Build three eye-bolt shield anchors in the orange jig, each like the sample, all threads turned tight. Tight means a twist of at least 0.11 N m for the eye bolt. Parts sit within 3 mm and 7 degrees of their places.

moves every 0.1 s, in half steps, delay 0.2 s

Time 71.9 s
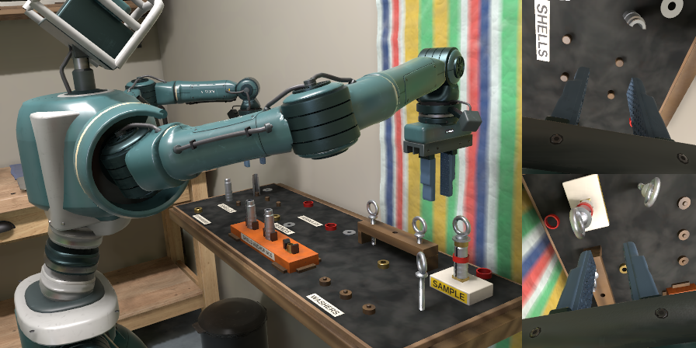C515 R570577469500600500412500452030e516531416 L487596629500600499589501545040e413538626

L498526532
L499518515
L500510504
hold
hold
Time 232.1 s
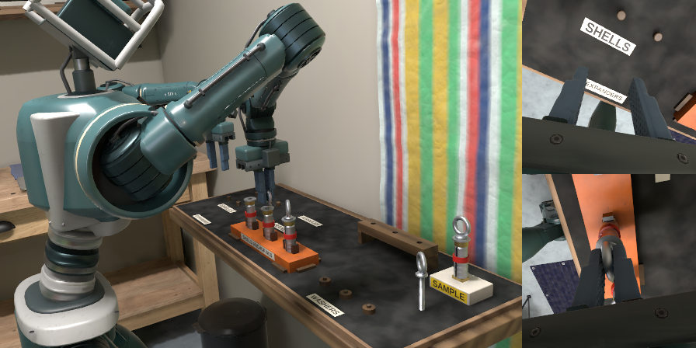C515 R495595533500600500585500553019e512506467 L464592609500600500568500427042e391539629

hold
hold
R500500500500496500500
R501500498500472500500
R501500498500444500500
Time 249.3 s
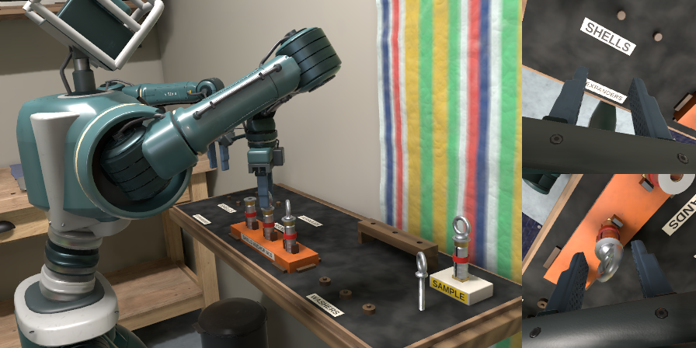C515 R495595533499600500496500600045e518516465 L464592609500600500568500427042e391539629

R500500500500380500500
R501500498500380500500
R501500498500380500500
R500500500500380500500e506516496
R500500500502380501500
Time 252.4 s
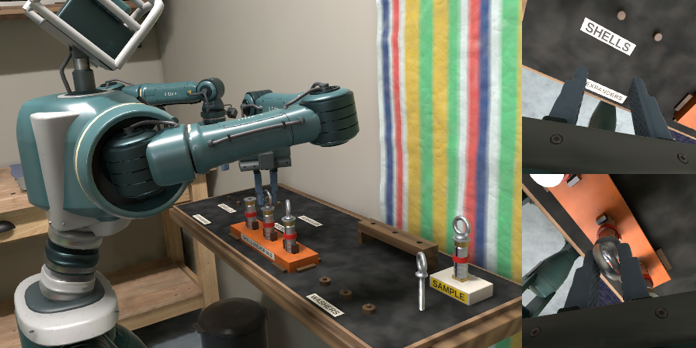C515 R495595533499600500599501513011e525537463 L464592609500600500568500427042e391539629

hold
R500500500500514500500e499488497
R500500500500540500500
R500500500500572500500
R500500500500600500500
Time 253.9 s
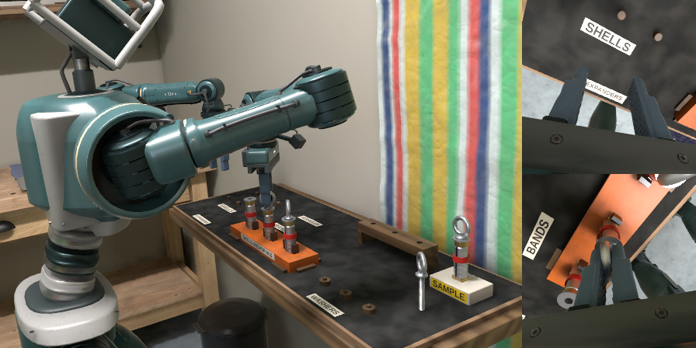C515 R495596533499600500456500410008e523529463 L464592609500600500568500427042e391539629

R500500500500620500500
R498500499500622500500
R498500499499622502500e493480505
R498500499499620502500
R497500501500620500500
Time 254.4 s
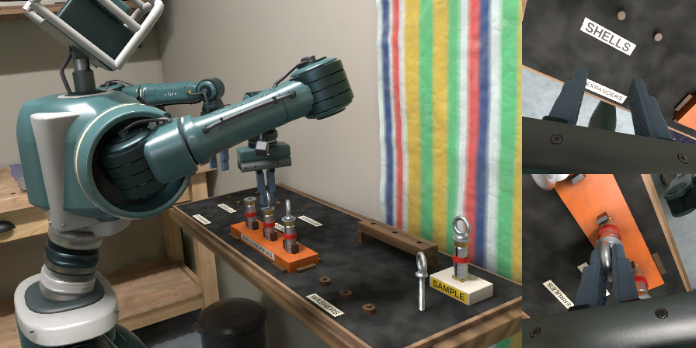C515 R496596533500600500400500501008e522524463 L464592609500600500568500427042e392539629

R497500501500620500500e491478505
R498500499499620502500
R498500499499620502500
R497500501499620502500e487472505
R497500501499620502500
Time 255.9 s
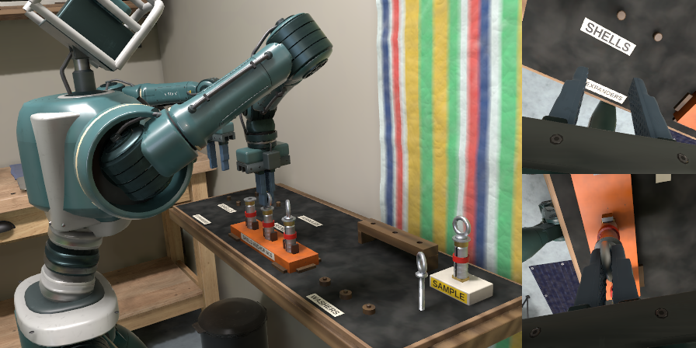C515 R496596533500600500585500553008e515510466 L464592609500600500568500427042e392539629

hold
R500500500
hold
hold
hold
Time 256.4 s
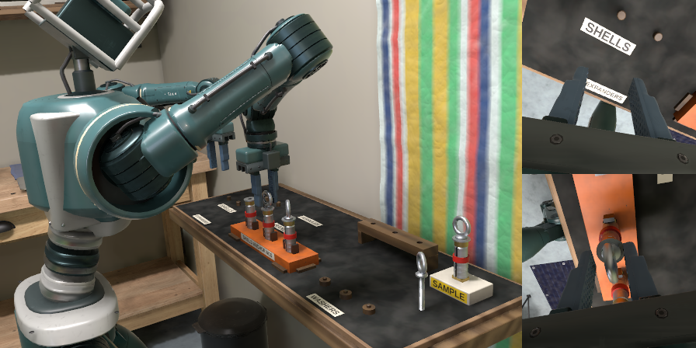C515 R495596533499600500585501553038e515510466 L464592609500600500568500427042e391539629

hold
hold
R500500500500486500500
R500500500500460500500
R500500500501430498500e508510497
R500500500501404498500
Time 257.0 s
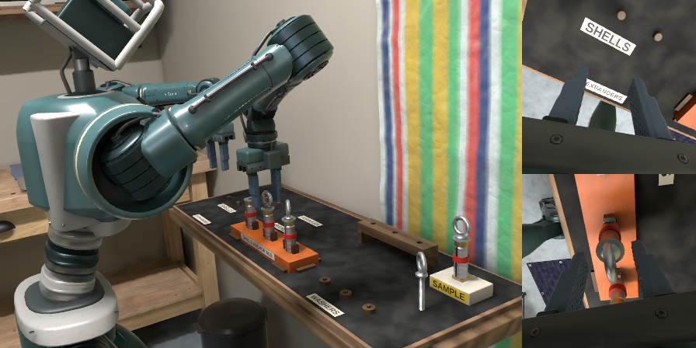C515 R495596533499600500577501564045e515511466 L464592609500600500568500427042e391539629

R500500500500386500500
R503500499500380500500
R503500499500380500500
R500500500500380500500
R500500500500380500500
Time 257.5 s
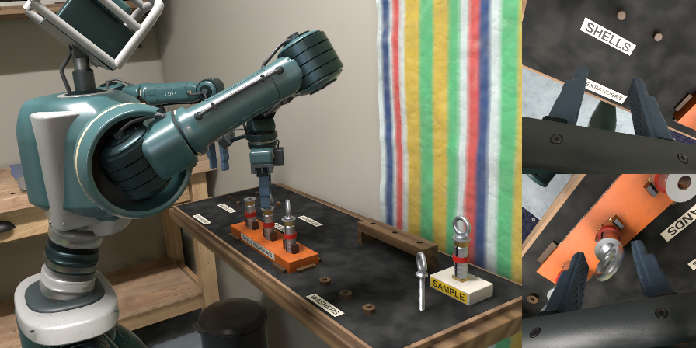C515 R496596533499600500486500599045e519518465 L464592609500600500568500427042e391539629

R500500500500380500500e508520497
R500502500500382500500
R500500500502382501500
R503500499502380501500
R500500500500380500500e505514498
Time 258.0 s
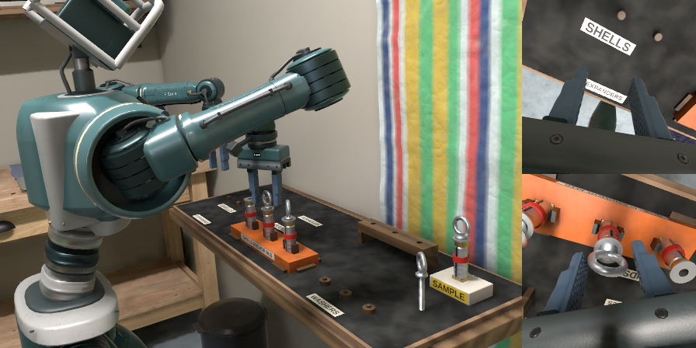C515 R495596533499600500405499532045e522524464 L464592609500600500568500427042e391539629

R500500500501392498500
R499500502501414498500
R500502500500446500500
R500500500500476500500
hold
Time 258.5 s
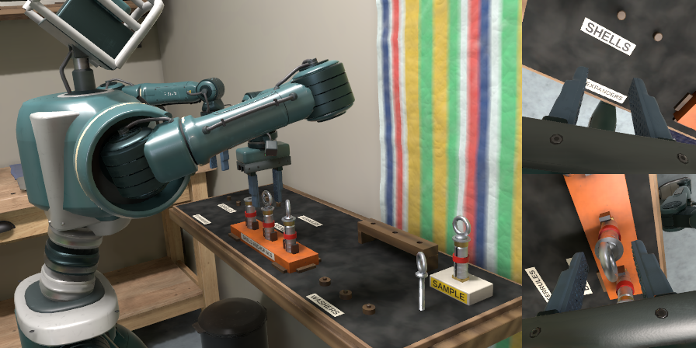C515 R495596533499600500414500449045e523528463 L464592609500600500568500427042e391539629

hold
hold
R500500500499500502462
hold
R500500500500500500500
hold
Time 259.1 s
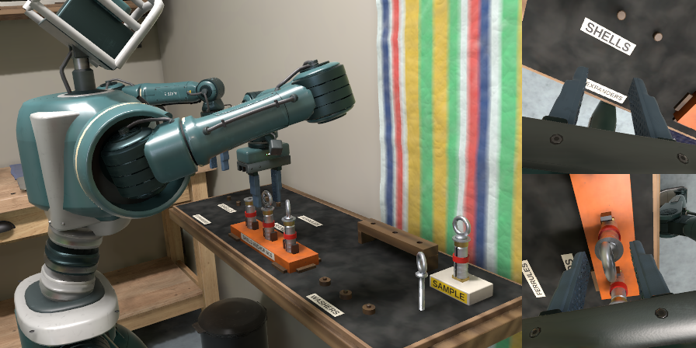C515 R495596533499600500416499446028e523528463 L464592609500600500568500427042e391539629

hold
hold
hold
hold
R500500500500512500500
R500500500500532500500
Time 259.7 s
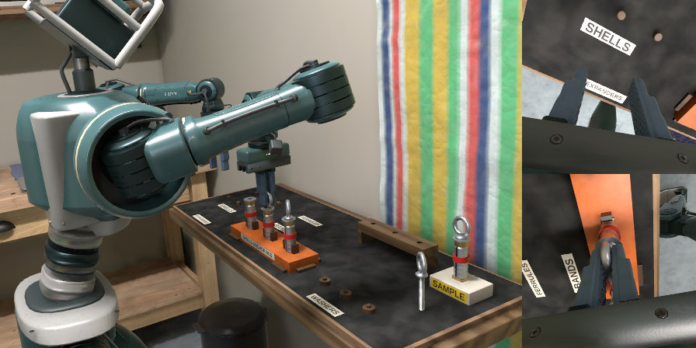C515 R495596533499600500416499446008e523528463 L464592609500600500568500427042e391539629

R500500500500558500500
R498500499500582500500e495484502
R498500499500586500500
R500500500500572500500
R500500500499548502500
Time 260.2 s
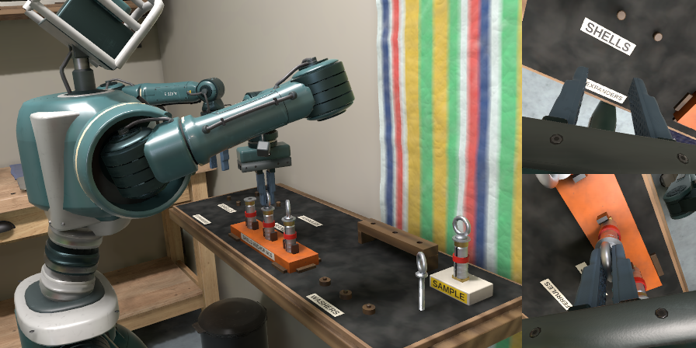C515 R496596533500600500400500492008e522525463 L464592609500600500568500427042e391539629

hold
hold
hold
R498500499500486500500
R498500499500470500500
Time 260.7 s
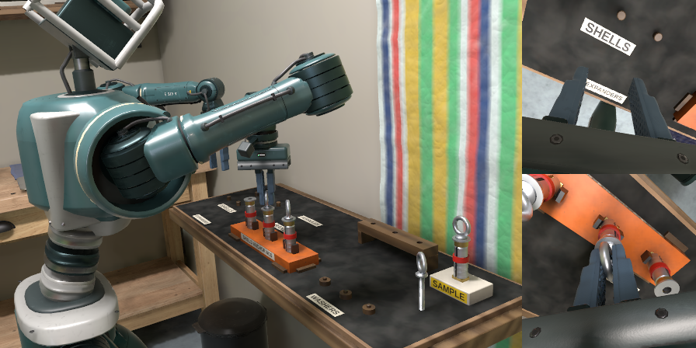C515 R496596533499600500402499519009e522525463 L464592609500600500568500427042e391539629

R500500500500476500500
hold
hold
R500500500500500500518
hold
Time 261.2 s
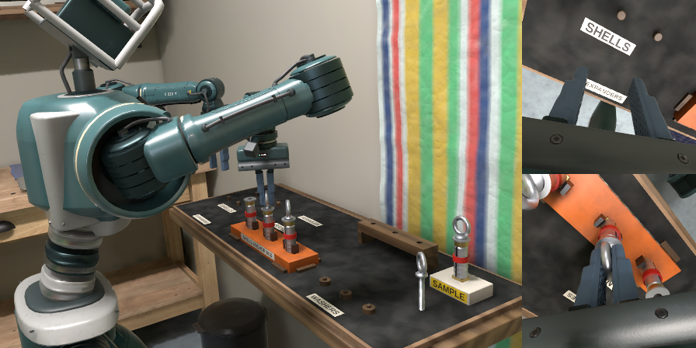C515 R495596533499600500400499504008e522525463 L464592609500600500568500427042e391539629

hold
hold
R500498500
R500488500
R500472500
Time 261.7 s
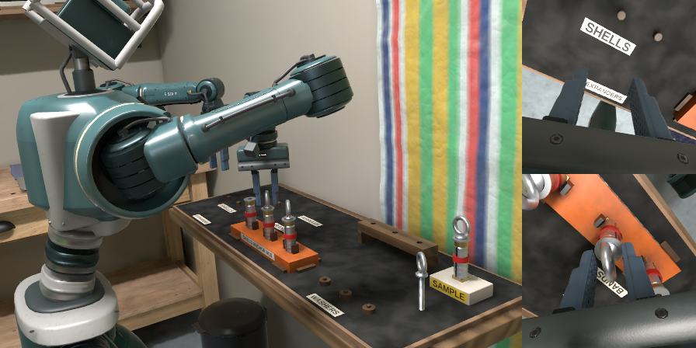C515 R495596533499600500400500504026e522525463 L464592609500600500568500427042e391539629

R504450495
R512436484e493468474
R532446458e497476443
R552466434500498500500e503494417
R564482420e503510408
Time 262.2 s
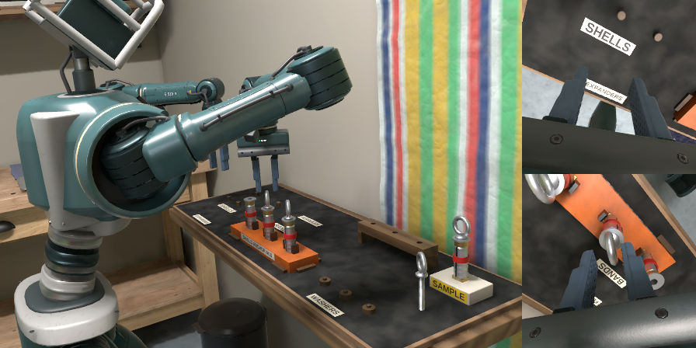C515 R497584530500600500400500504026e521520456 L464592609500600499568500427042e391539629

R565490416499498502500e497514405
R565498416497498501500
R564502418498496499500
R564504418
R567506417
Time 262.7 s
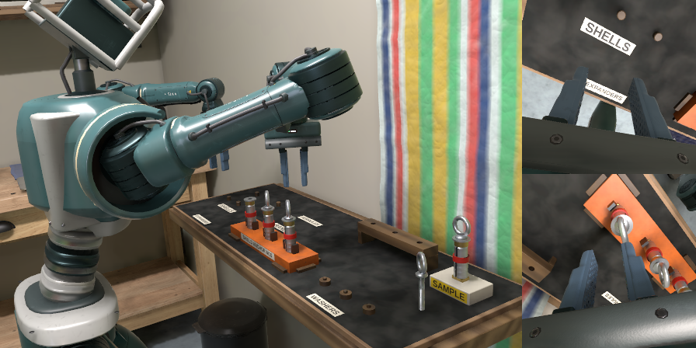C515 R514581509499600500400499502026e520524431 L464592609500600499568500427042e391539629

R567508417500498500500
R564510418e474520434
R564512418498498499500
R563512420498498499500
R563516420
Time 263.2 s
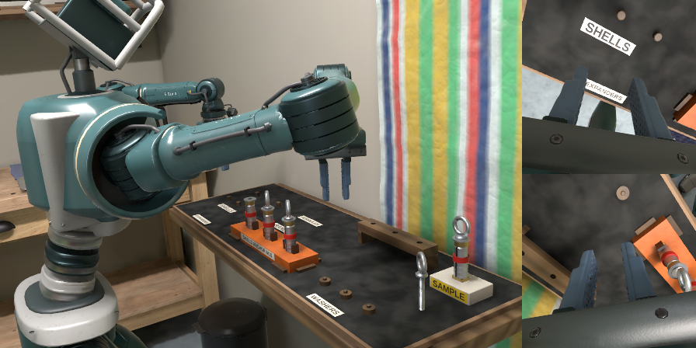C515 R532583487499600501400499499026e514531412 L464592609500600499568500427042e391539629

R564516420500498500500
R563518420
R560520422498498499500
R552522434498498499500
R541522447
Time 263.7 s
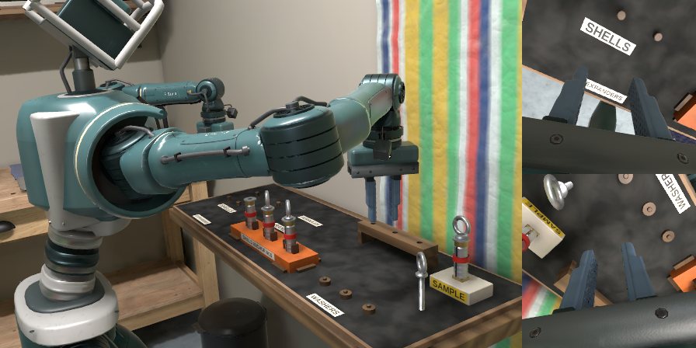C515 R551588463499600500400499497026e508538402 L464592609500600500568500427042e391539629

R528520465
R516518481
R506510492
hold
R500500500500498500500
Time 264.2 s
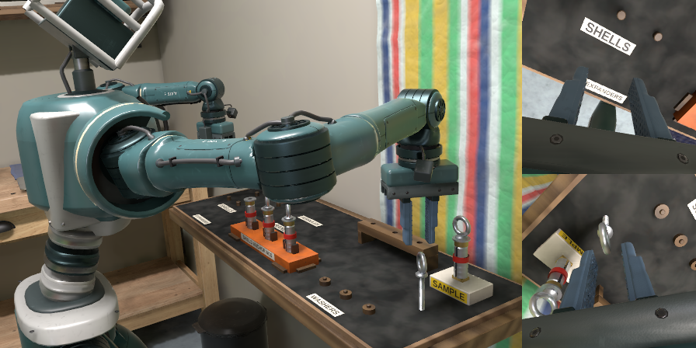C515 R558592455499600500400499497026e507540400 L464592609500600500568500427042e391539629

hold
R502500501500500500500
R502502501
R502512501500502500500e498494499
R503524499
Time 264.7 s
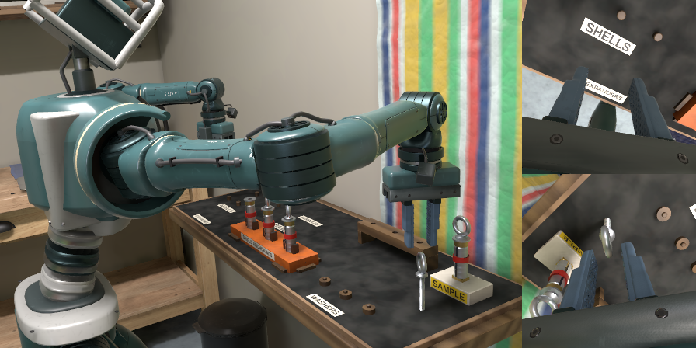C515 R558593455499600500400499496026e507540400 L464592609500600500568500427042e391539629

R503532499500502500500
R502536501
R500534500
R500528500
R500520500
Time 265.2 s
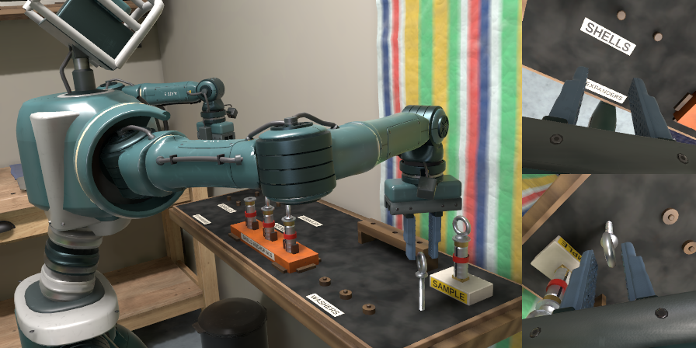C515 R559600455499600500400499498026e507541400 L464592609500600500568500427042e392539629

R500510500
R500504500
hold
hold
R500500500500500500481
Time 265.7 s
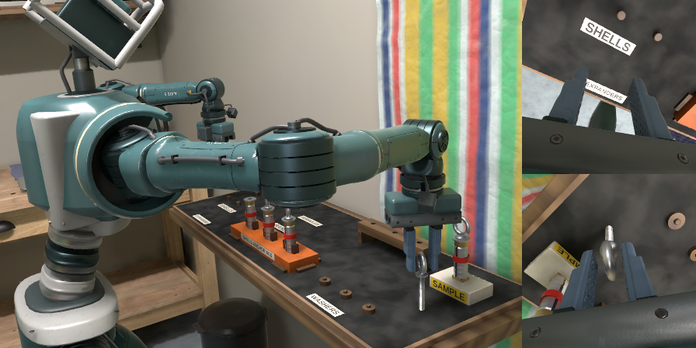C515 R559604455499600500400499498026e507541400 L464592609500600500568500427042e391539629

hold
hold
hold
R500498500
R499486502
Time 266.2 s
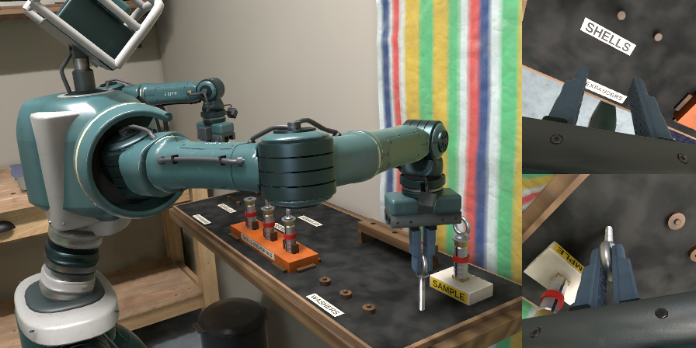C515 R559604455499600500400499498008e507541400 L464592609500600500568500427042e391539629

R495470506
R483452521500498500500
R470440539500494500500
R459438558500492500500
R451442569500490500500
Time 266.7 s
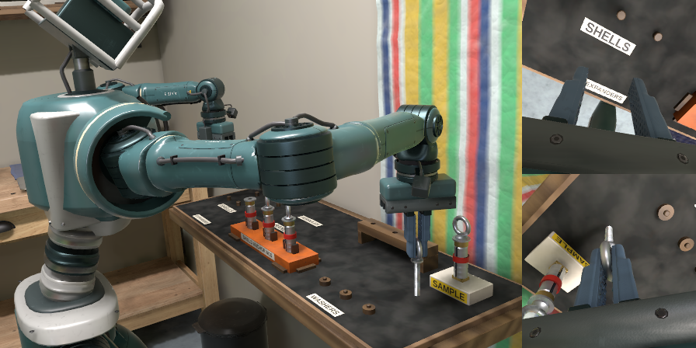C515 R555594459499600500400499496008e508539401 L464592609500600500568500427042e391539629

R444446575500490500500e518470531
R443450577500490500500e517464533
R442456578500488500500
R441460580500488500500
R440464582502488501500
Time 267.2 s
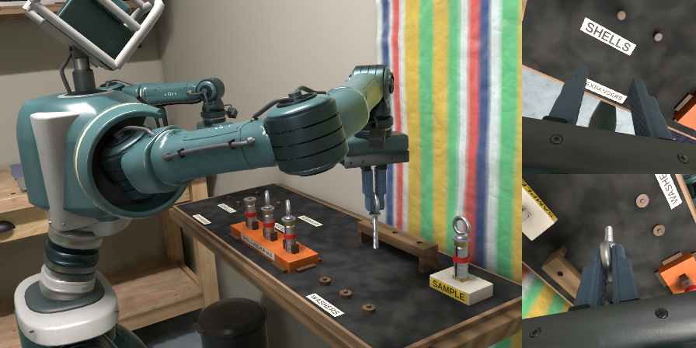C515 R541580479500600500401500486008e512532409 L464592609500600500568500427042e392539629

R440466582502490501500
R438468581502490501500
R437470583500488500500e516462568
R438472586500488500500e512460575
R438476586502488501500e510464580
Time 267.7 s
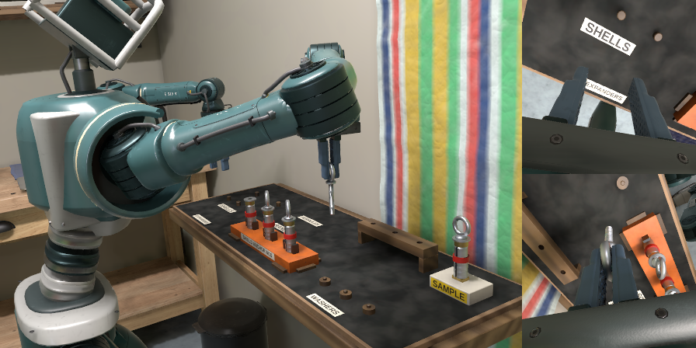C515 R524571501500600500403500476008e518523426 L464592609500600500568500427042e392539629

R437478585502488501500
R437480583500488500500
R437484585500488500500
R436490587502488501500
R436494587502488501500
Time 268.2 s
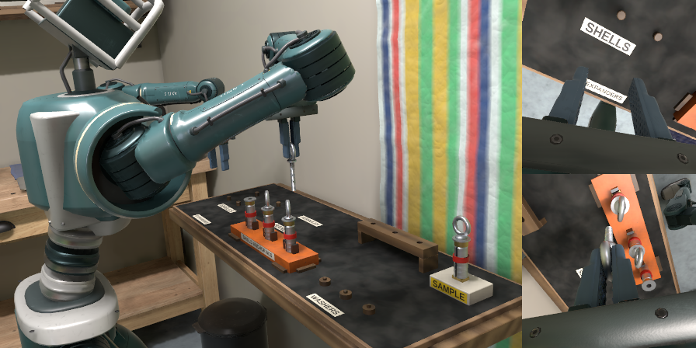C515 R507566523500600499406500465008e519515449 L464592609500600500568500427042e392539629

R437500585502488501500e480484592
R437510585502488501500
R441522580500488500500
R453536564500492500500
R467544544502494501500
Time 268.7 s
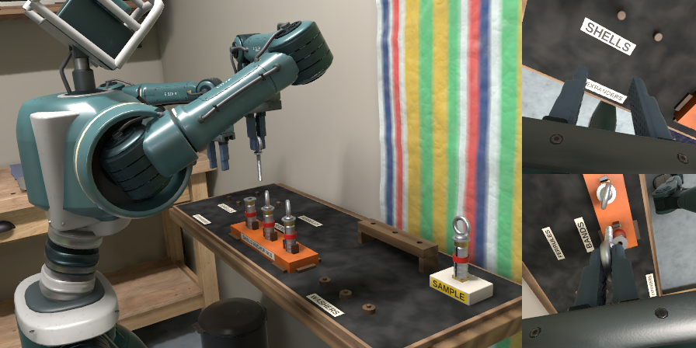C515 R490568546499600500411499455008e514513474 L464592609500600500568500427042e392539629

R482542523
R493532510
R499516502
R500504500
hold
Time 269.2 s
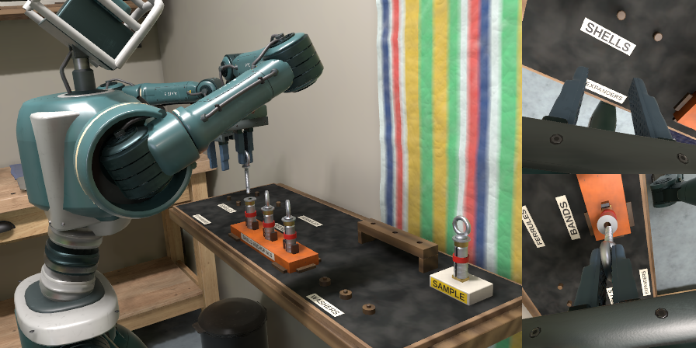C515 R485577553499600500412499452008e513517482 L464592609500600500568500427042e392539629

hold
R502506501
R504514500501502498500
R503514499
R500510500
R499508502
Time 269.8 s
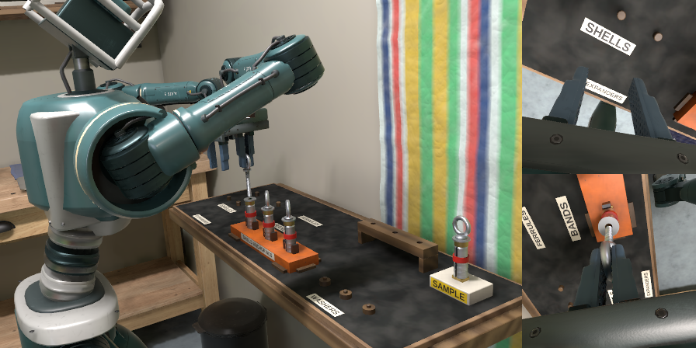C515 R485579552500600501412500453008e513517482 L464592609500600500568500427042e391539629

R500508500
R500508500
R500510500
hold
hold
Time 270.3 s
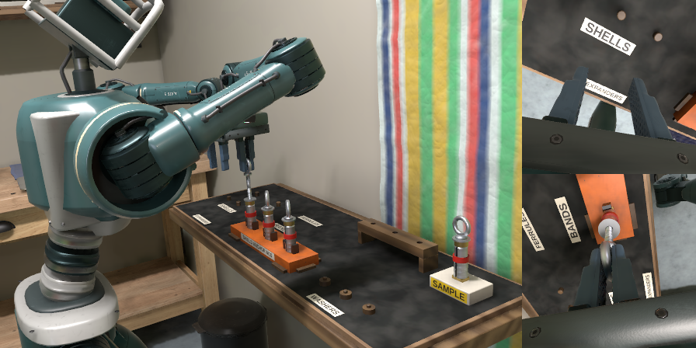C515 R485581553500600501412500453008e514519482 L464592609500600500568500427042e391539629

hold
R500506500
R500514500
R498522499
R500526500
R500528500
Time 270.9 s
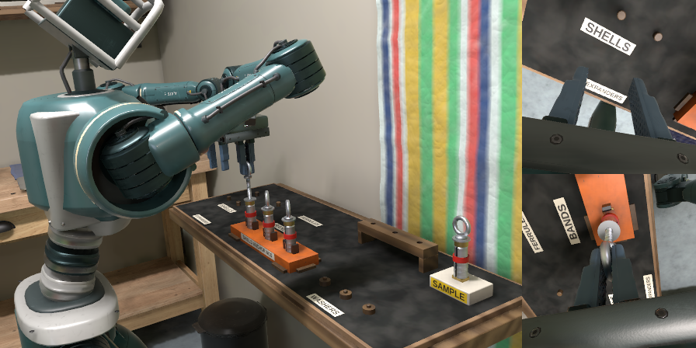C515 R485584553500600501412500453008e514520483 L464592609500600500568500427042e391539629

R500528500
R500526500
R500524500
R500518500
R500510500e496496505
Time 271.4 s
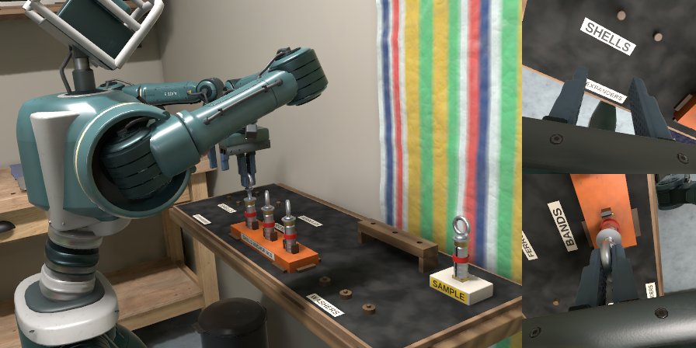C515 R485591553500600501412500453008e515523484 L464592609500600500568500427042e391539629

R500504500e496494503
hold
hold
R500500500
hold
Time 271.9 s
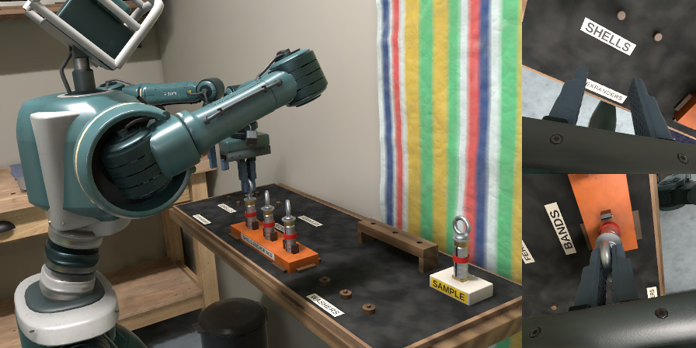C515 R485593553500600501412500453008e515523484 L464592609500600500568500427042e391539629

R500500500498502499500
R500500500498504499500
hold
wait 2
R500498500500500500537
hold
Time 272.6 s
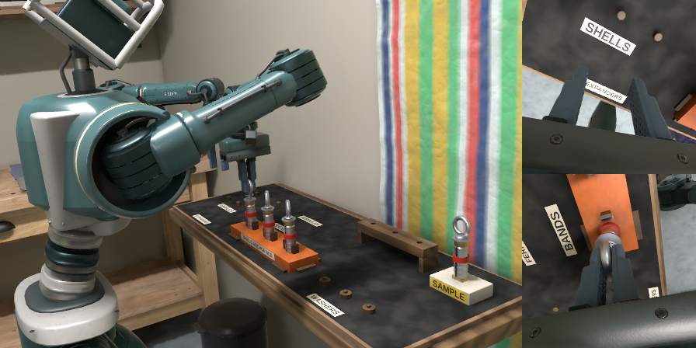C515 R485594553500600500411500455008e514523485 L464592609500600500568500427042e391539629

hold
hold
hold
hold
hold
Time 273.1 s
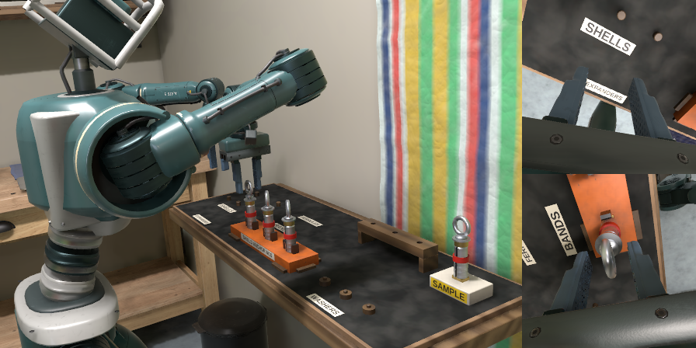C515 R485593553500600500411500455045e514523484 L464592609500600500568500427042e391539629

hold
R500502500500486500500
R501502498500460500500
R501502498500430500500
R500502500500402500500
R500502500500386500500
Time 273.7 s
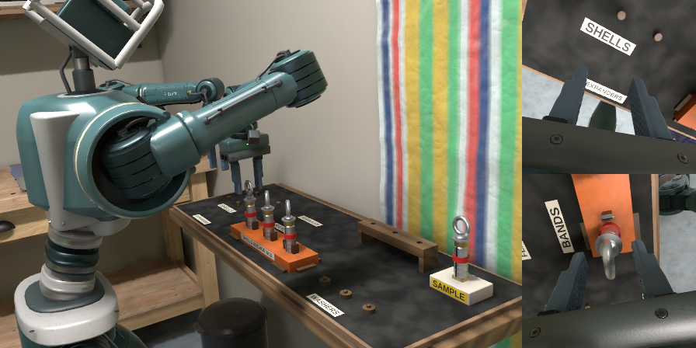C515 R485593552500600500422500438045e515525484 L464592609500600500568500427042e391539629

R500502500500380500500
R500502500498380499500
R500502500498380499500
R500502500500380500500e503512499
R500502500500380500500
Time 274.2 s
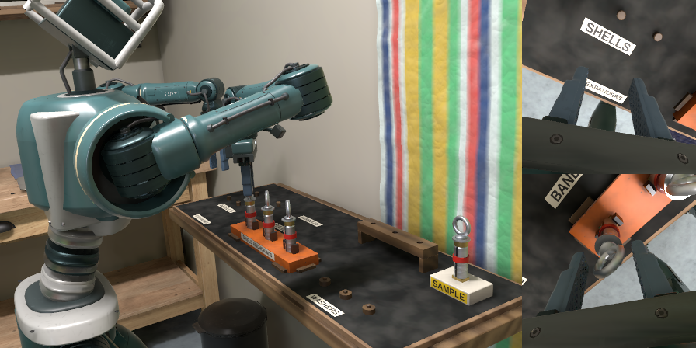C515 R485594552500600500516500401045e517531484 L464592609500600500568500427042e391539629

R501502498500380500500
R501502498500380500500
R500502500500392500500
R500502500499414497500
R500500500499444497500
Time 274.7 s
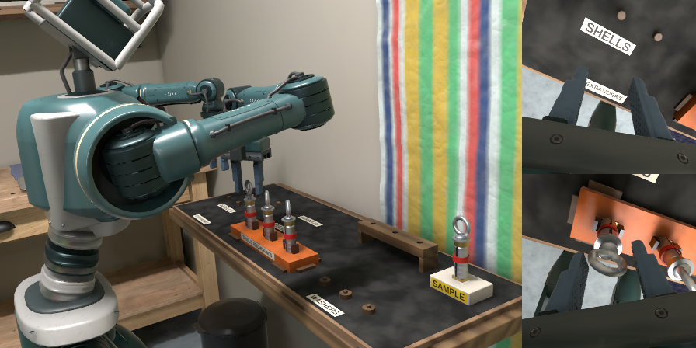C515 R485594552499600500595501470045e518535484 L464592609500600500568500427042e391539629

R498500499500474500500
hold
hold
hold
R500500500500500500462
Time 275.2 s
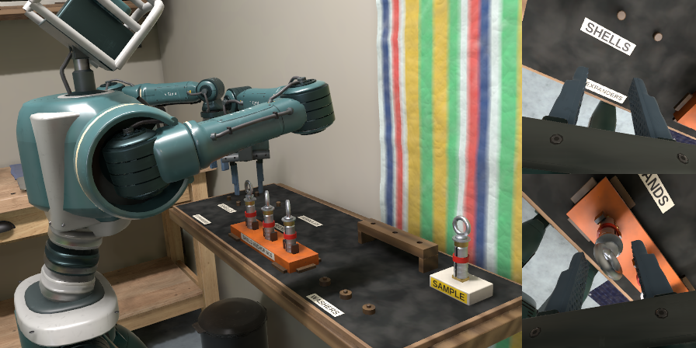C515 R485595552500600500600500504045e518536484 L464592609500600500568500427042e392539629

hold
hold
hold
hold
hold
hold
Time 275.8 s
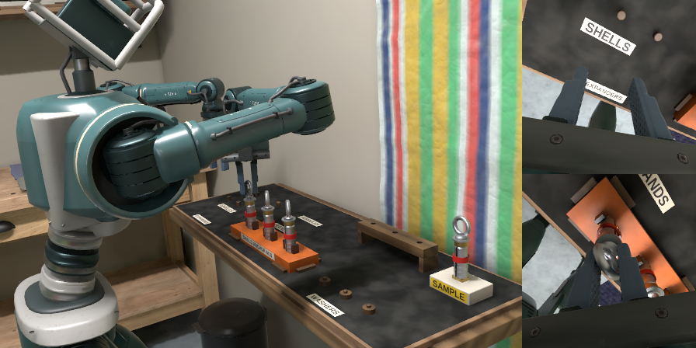C515 R485595552500600500600500505009e518536484 L464592609500600500568500427042e392539629

hold
R501500503500514500500
R501500503500536500500
R501500503500566500500e496486503
R499500502500594500500
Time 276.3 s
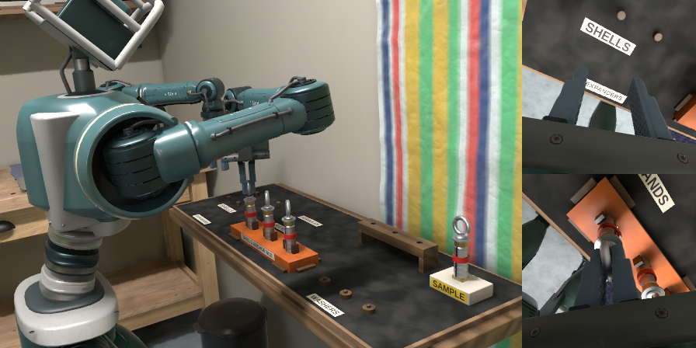C515 R485595552500600500600500497008e518536484 L464592609500600500568500427042e391539629

R499500502500612500500
R502500501501618498500
R502500501503618499500
R502500501503618499500e496480498
R502500501500620500500
